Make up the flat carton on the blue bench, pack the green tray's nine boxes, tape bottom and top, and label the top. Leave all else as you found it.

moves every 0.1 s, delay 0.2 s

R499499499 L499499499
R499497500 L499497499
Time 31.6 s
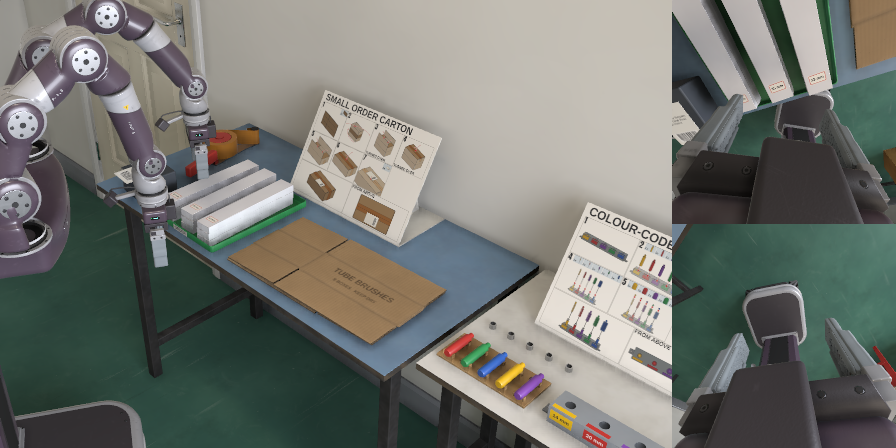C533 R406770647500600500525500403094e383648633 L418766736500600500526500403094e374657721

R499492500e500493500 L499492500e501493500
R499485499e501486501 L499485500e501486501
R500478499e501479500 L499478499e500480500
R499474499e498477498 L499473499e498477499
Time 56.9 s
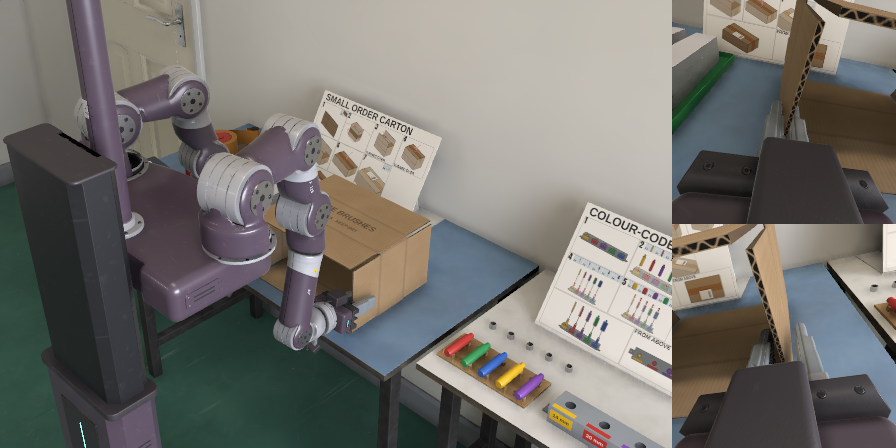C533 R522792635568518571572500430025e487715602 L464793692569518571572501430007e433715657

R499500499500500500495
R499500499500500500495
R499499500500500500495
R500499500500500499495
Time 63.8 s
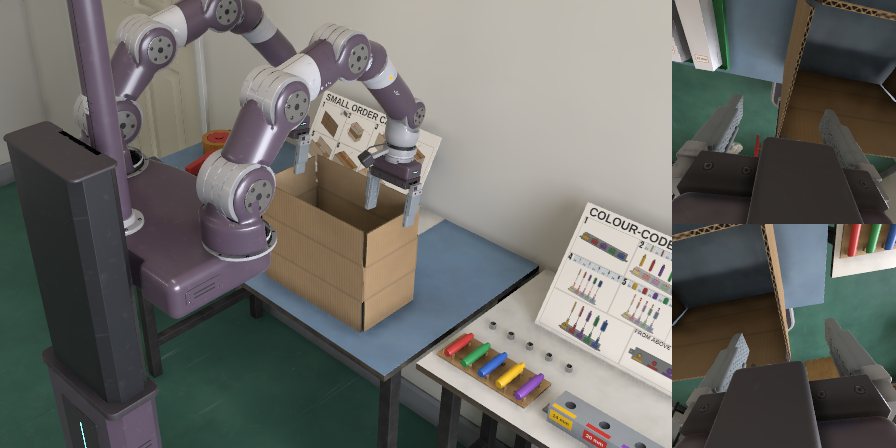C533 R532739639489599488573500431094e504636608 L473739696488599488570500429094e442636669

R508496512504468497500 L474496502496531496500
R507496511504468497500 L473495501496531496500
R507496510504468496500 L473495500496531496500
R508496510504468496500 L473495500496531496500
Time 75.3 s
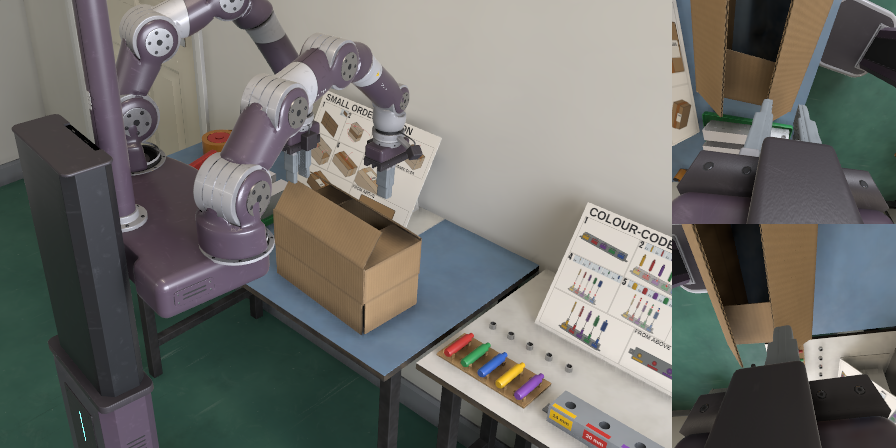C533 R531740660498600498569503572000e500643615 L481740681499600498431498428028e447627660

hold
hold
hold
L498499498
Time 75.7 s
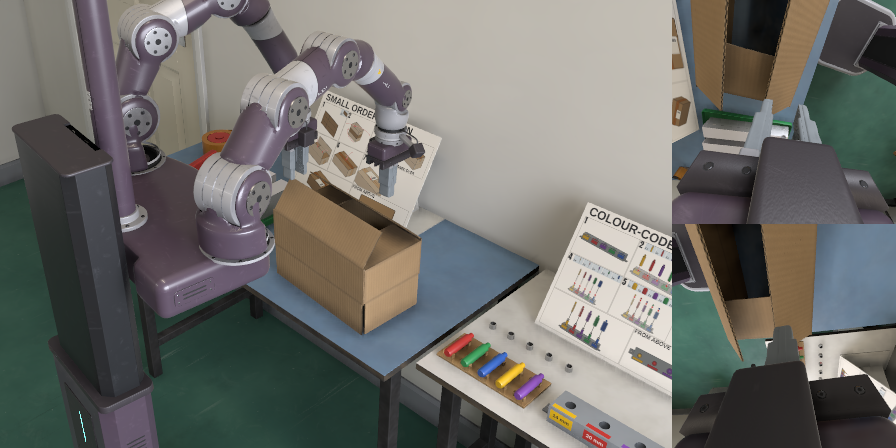C533 R531740660497600498569504572000e500643615 L481740681498600498431497428028e447627660

L498500498
R499499499
hold
hold
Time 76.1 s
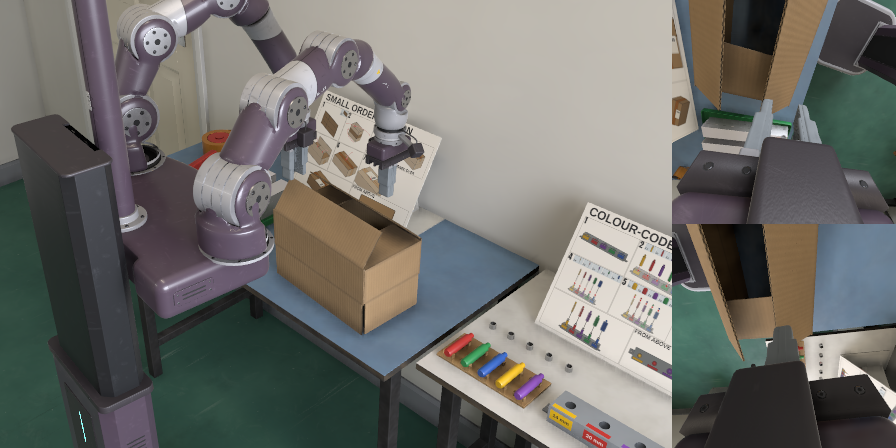C533 R531740660498600498569503572000e500643615 L480740681498600498431497428028e446627660

hold
R502498484500515499540 L507497499507496489540
R506496469500530499540 L515494498514492477540
R507495461500536499540 L518491496515490471540
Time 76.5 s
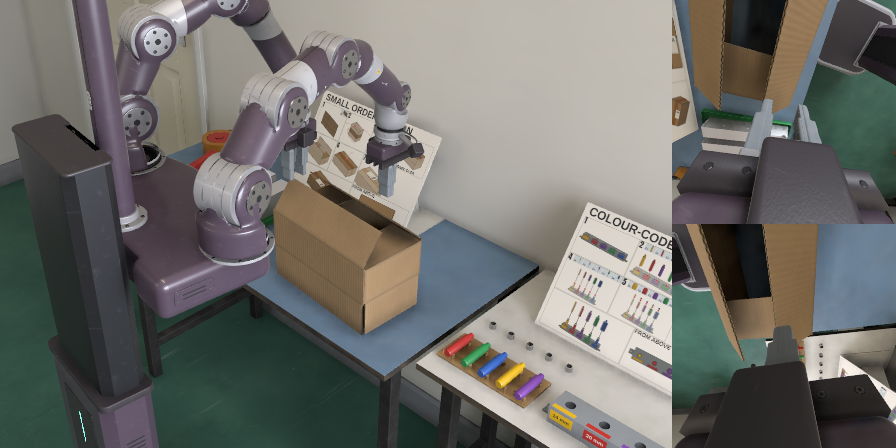C533 R531740660498600498571503571003e500643615 L481740681500600499431499427033e447627660

R506496461499537499530 L519490495514491470526
R507498463499537499500 L519490497514491471500
R508499464499536500500 L519490498514491471500
R508499465499535500500 L517489498508495473500
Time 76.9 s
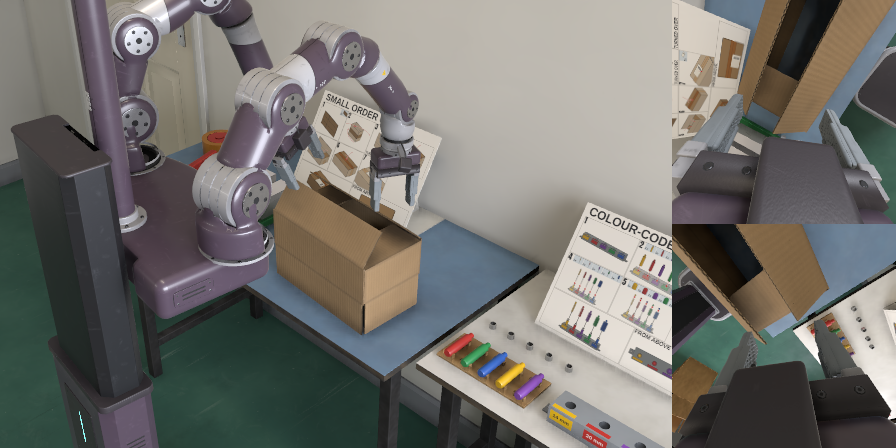C533 R535738642498600499598502518070e502635604 L490736680542587525454544423094e440623652

R507499464499536499500 L516489494498501475500
R506499464499536499500e502496490 L515491489485508482500e498505519
R506500464499536499500e503496481 L514493486476513490500
R507501464499535499500e505496481 L511495486472514499500e499499519
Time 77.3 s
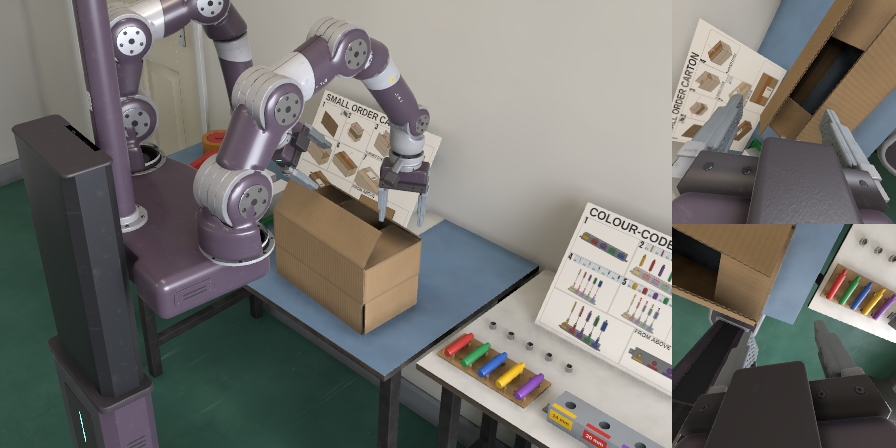C533 R538738627498600499593502464070e504630596 L497732677569569523472555421094e439627654

R507501464499535500500 L509496486472514507500
R507501464499536500500 L508495488472515511500
R508503464499536500500 L506496489473514513500
R508503464499536500500 L502498493482509509500
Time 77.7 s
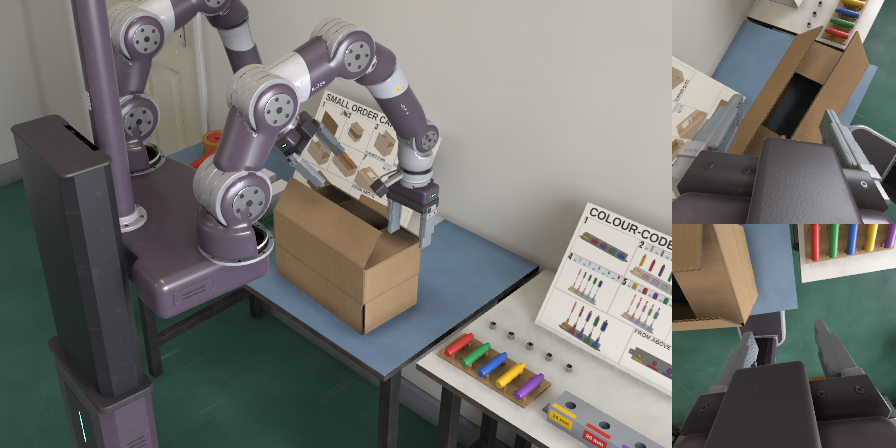C533 R541739613498600500567501426070e505629589 L502730672567573486456524414094e439626661

R507503464499535499500 L498500498493504504500
R505503463498535499500
R506503463498536499500
R507505465499536499500
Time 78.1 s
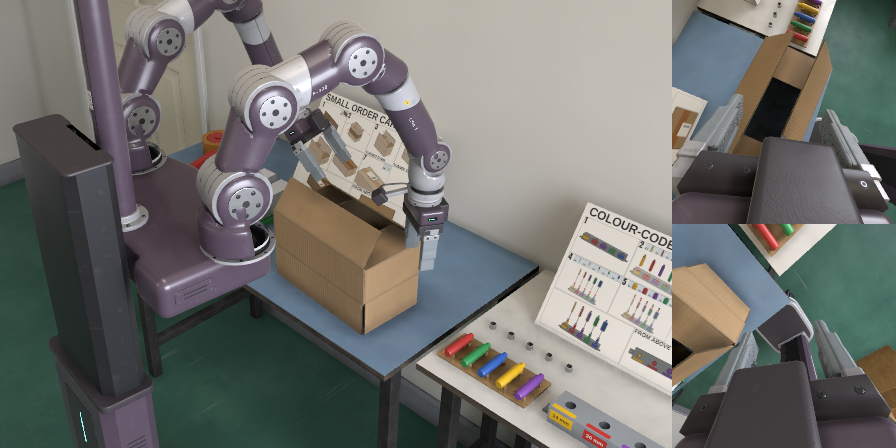C533 R545741598498600500519501402070e508627581 L503730670556575463445500417094e444627669

R508506465499536499500
R508506465499535500500 L500499500
R507506465499535500500
R507507465499536499500 L499499499
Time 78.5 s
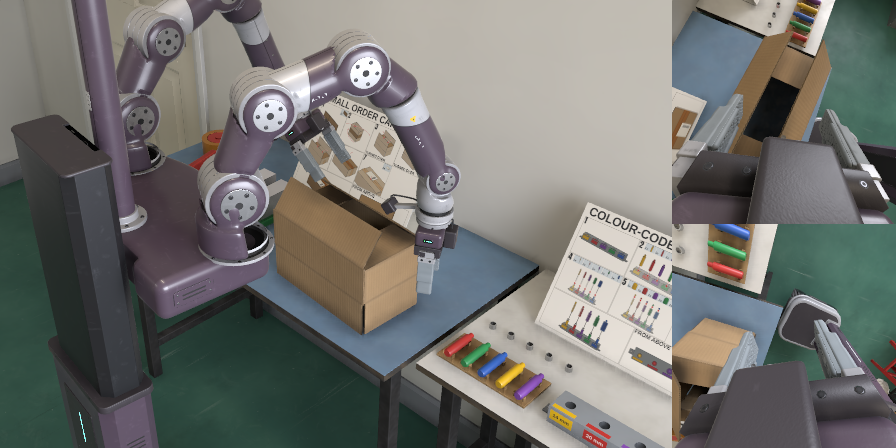C533 R548743583498600500466500406070e511628573 L503730670556574463445500417094e445627670

R507508465499536499500
R507508465499536499500
R507508465499536499500
R507508465498535500500
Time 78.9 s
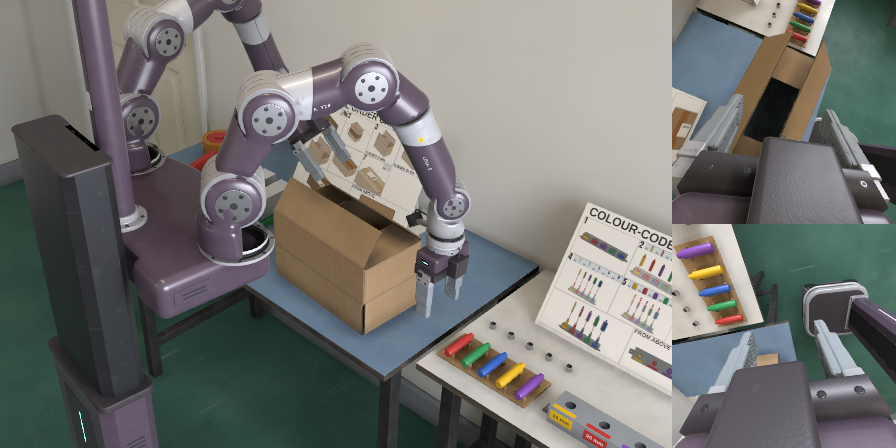C533 R551747567498600501422499437070e514630564 L503730670556574463445500417094e445627670

R507509465498535500500
R507510466499535499500
R507510466499536499500
R507510466499536499500
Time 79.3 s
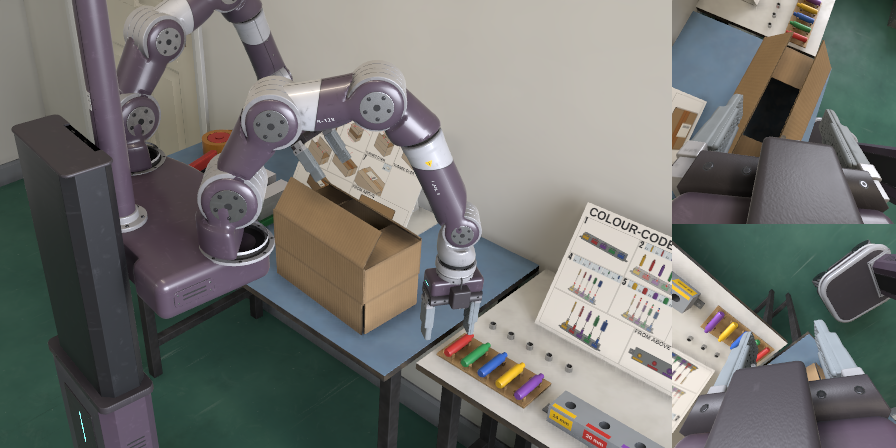C533 R555751552498600501401499486070e518634555 L503730670556574463445500417094e445627670

R507511466499536499500
R507512467499535499500
R508512467499535500500
R508512466499536500500
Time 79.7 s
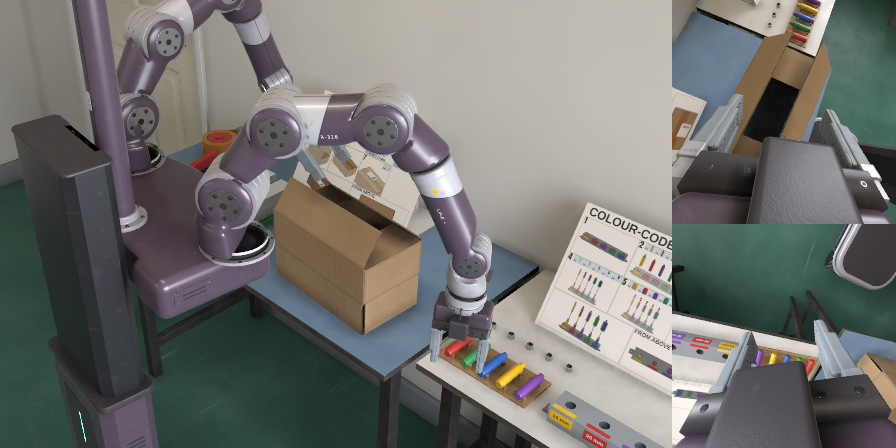C533 R558756538499600501408499539070e521639546 L503730670556574463445500417094e445627670

R507512466498536499500
R507513467498536499500
R507512469499534499500
R504507480499521499500
